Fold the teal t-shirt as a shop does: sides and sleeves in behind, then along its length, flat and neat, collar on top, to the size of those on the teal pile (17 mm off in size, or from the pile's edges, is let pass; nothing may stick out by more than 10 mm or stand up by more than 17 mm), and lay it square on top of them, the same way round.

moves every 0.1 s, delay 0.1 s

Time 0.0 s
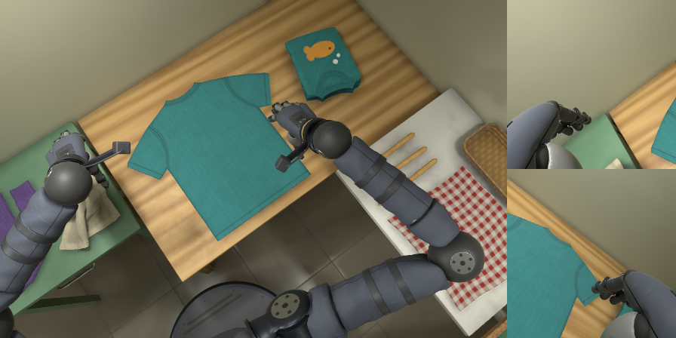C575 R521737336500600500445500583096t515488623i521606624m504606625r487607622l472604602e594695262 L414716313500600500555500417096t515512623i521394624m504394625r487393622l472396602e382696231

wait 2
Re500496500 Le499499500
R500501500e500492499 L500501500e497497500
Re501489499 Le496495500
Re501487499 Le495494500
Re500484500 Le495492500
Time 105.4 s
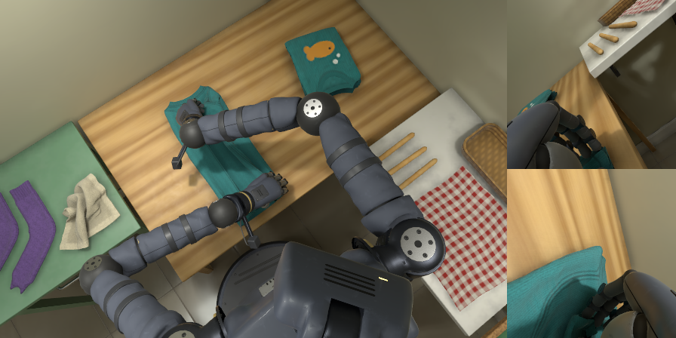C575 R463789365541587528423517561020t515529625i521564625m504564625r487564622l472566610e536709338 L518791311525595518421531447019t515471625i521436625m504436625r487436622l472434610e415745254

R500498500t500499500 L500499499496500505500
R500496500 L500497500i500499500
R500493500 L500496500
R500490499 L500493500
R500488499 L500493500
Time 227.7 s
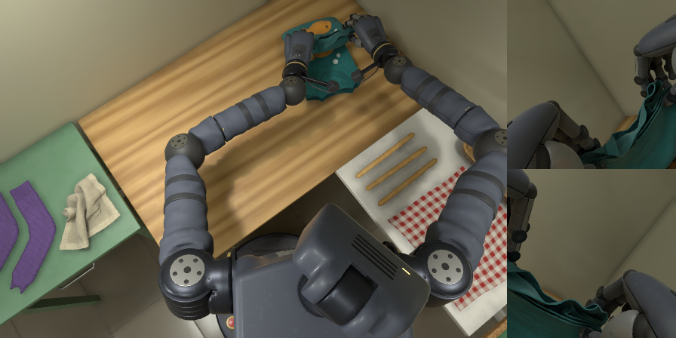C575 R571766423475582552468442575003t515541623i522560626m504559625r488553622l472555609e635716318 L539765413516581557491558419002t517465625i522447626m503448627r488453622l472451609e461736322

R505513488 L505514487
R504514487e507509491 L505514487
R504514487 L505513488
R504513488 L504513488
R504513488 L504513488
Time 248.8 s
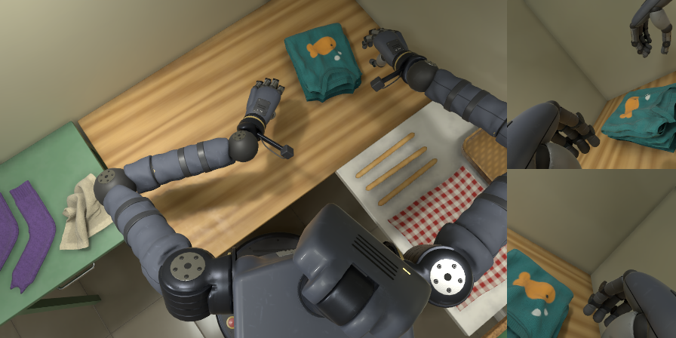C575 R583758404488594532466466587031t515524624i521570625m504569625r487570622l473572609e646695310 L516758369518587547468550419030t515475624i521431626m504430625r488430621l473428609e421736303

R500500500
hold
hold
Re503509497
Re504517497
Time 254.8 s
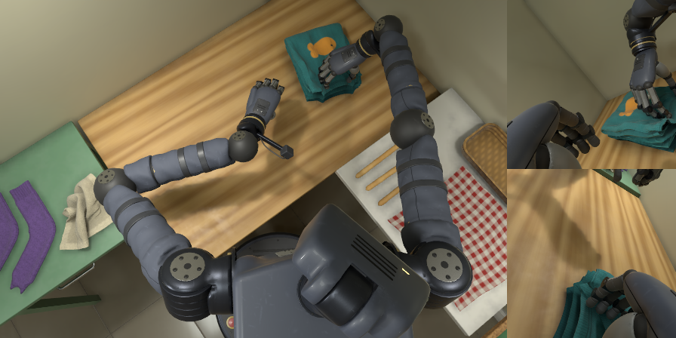C575 R565786397502600494403500477056t515512624i521582626m504582625r487582622l473585609e591721334 L515758368518587546468550419030t515475624i521431626m504430625r488430621l473428609e421736303

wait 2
R500497500t500494500i500505500m500505500r500506499l500505500
R500493500t501490500i500507500m500509500r500509499l500507499
R501485499t501490500m500510500r500509499
R501477499t500493500m500508500r500503500
R501474500500502501500t500499500m500502500e522496496
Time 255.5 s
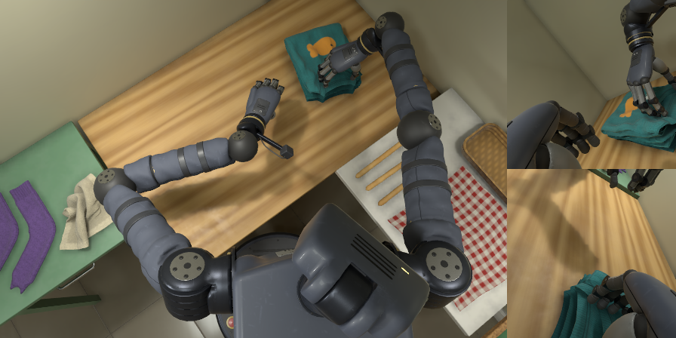C575 R566782397502600494403501477073t516502624i521588626m504591626r487591621l473591609e595722333 L515758369518587546468550419030t515475624i521431626m504430625r488430621l473428609e421736303

R500475500501505502500t499502500m500498500e526497496
R502479500502509504500t500503500m500497500
R504481500502513506500
R507483501502515507500
R508484501503515506500t500501500
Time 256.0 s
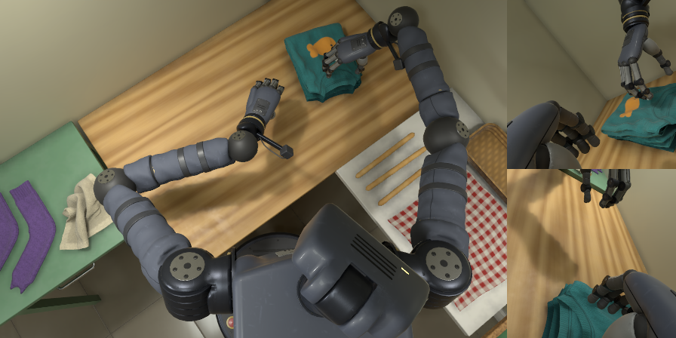C575 R566770397495600496400495492071t515503624i521589626m504590626r487590621l473591609e610722329 L515758369518587546468550419030t515475624i521431626m504430625r488430621l473428609e421736303

R509486501503515506500
R510486502503514507500
R513487503503514507500
R515489503503515506500
R516490504502515506500
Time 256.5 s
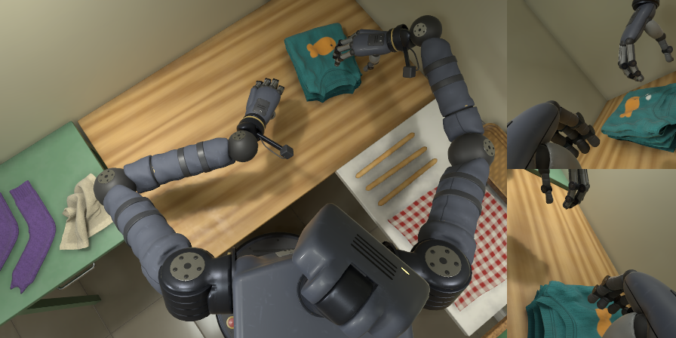C575 R572762398484599505403483519071t515504624i521589626m504590626r487590621l473591609e625726321 L515758369518587546468550419030t515475624i521431626m504430625r488430621l473428609e421736303

R517491504502514506500
R519492505503514506500
R521493505503515506500e520501483
R522494505503515506500e519500483
R523495505503514506500e517501483
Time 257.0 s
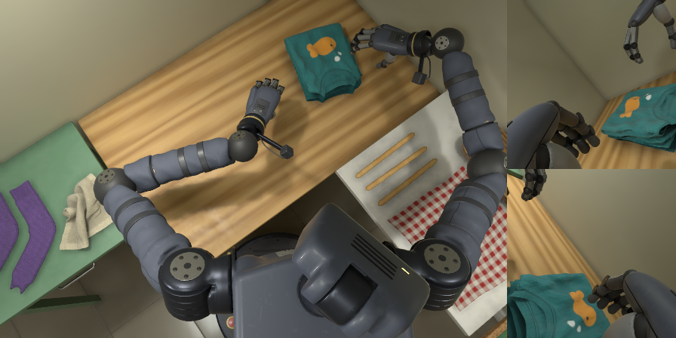C575 R582758401476596515414472543071t515504624i521589626m504590626r487590621l473591609e636728312 L515758369518587546468550419030t515475624i521431626m504430625r488430621l473428609e421736303

R523496506503514506500
R523497507503514506500
R521499506502511505500
R517499504502509504500
R512500503501506502500
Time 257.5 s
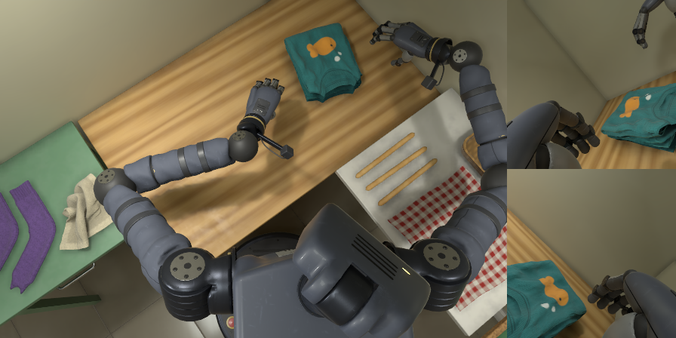C575 R593756405471592526430461560071t515504624i521589626m504590626r487590621l473591609e643729304 L516758369518587546468550419030t515475624i521431626m504430625r488430621l473428609e421736303

R507500502501504501500
R503500501
hold
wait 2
R500499499t500492500i500509500m500508500r500508500l499508497 L500499499t500508500i500492500m500492500r500492500l500492500
R500497498t500486500i500514500m500514500r500514500l500508497 L500498498t500517500i500484500m500484500r500487501l500484500
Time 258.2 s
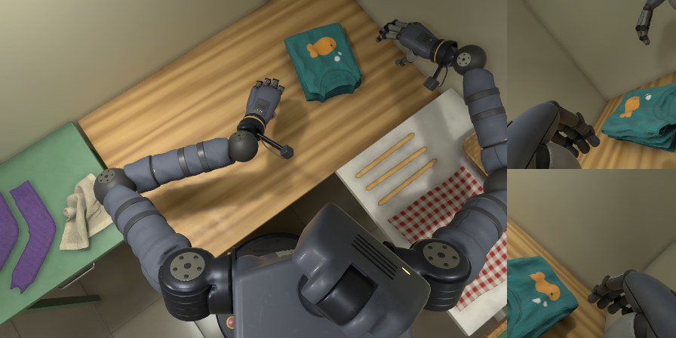C575 R596756406471591528434459563071t515504624i521589626m504590626r487590621l473591609e645729302 L516758369518587546468550419030t515475624i521431626m504430625r488430621l473428609e421736303

R501495495r500512500l500508496 L500496497t500524500i500477500m500479500r500479500l500482499
R502493492i500505499l500506497 L499494495t500520500i500481500m500482500r500483500l500486497
R504492490 L499493493r500487499l500493497
R504490489 L499492492l500495498
R504488488i500503499 L500491491
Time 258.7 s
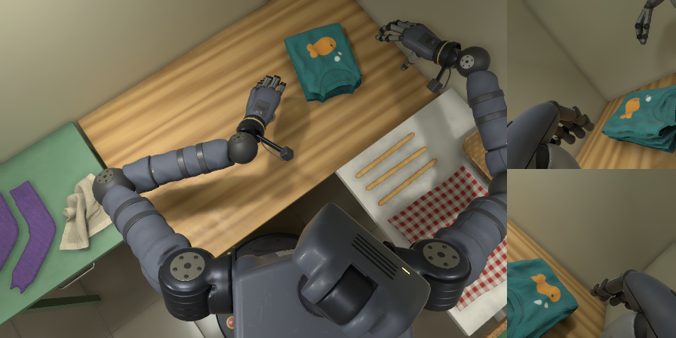C575 R597753403471591529434459563096t515490624i521601626m504604626r487604621l472602604e647728300 L515756366518587546468550419081t515502625i521405626m504406626r487407622l473408608e421735303

R504488488 L500490491r500499500
R505488488 L499490491
R504489488 L499491491
R504489488 L500491491
R504489488 L500491491
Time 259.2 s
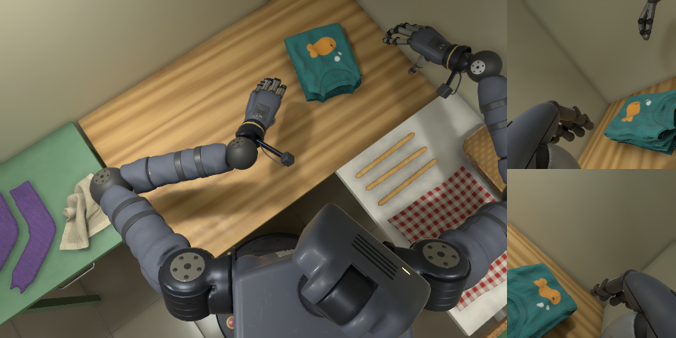C575 R599747396471591529434459563096t515490624i521601626m504604626r487604621l472602603e653724293 L515751361518587547468550419084t515503624i521404626m504405626r487404621l472403606e420734303

R504490490 L500492492
R503492492 L500494494
R501495495 L500496496
R501497497 L500497498e498496502
hold
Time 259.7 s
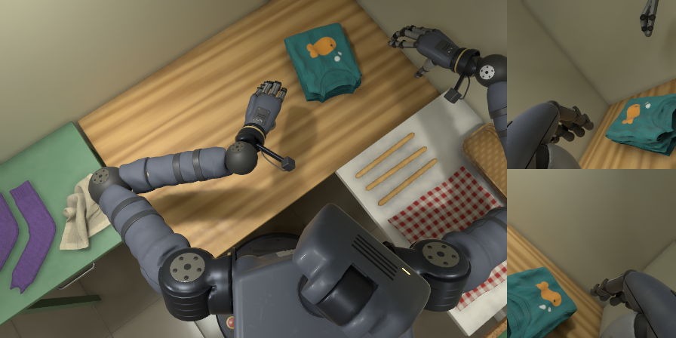C575 R601743392471591529434459563096t515490624i521601626m504604626r487604621l472602603e655722290 L515747358518587546468550419084t515503624i521404626m504405626r487404621l472403606e419733303

R500499499
hold
hold
R500500500
hold
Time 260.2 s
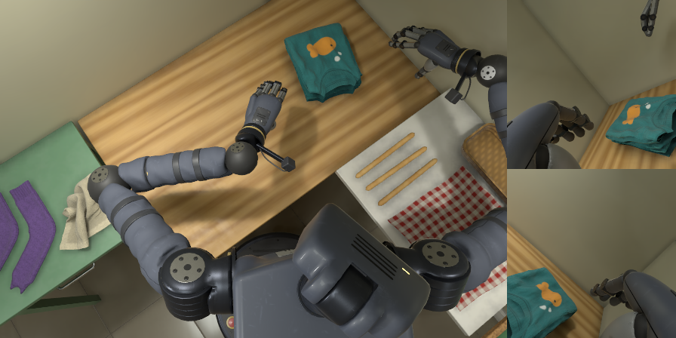C575 R601742391471591528434459563096t515490624i521601626m504604626r487604621l472602603e656722290 L515747358518587546468550419084t515503624i521404626m504405626r487404621l472403606e419732303

hold
hold
hold
hold
hold
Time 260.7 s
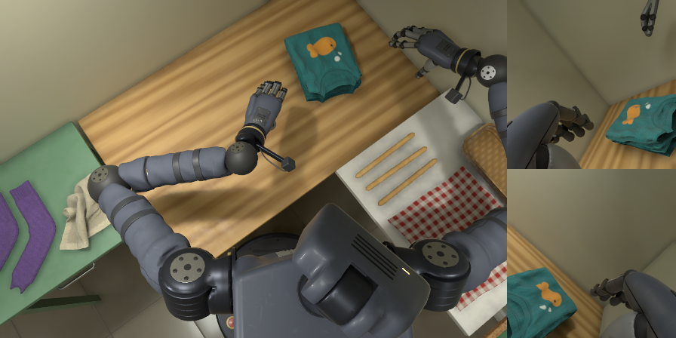C575 R601742391471591528434459563096t515490624i521601626m504604626r487604621l472602603e656722290 L515747358518587546468550419084t515503624i521404626m504405626r487404621l472403606e419732303

done
